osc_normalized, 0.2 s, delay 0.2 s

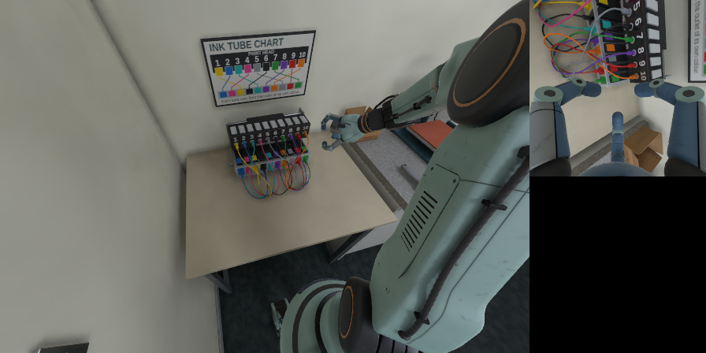R 520 -174 1107, 61 33 -72, 73 -60 34, 51, tips 0 -34 135, 29 17 135, -29 17 135. Base. Head -14 52. Camera 43 191 1556, 60 -15 -78, -25 -97 0

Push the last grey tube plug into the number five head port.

done
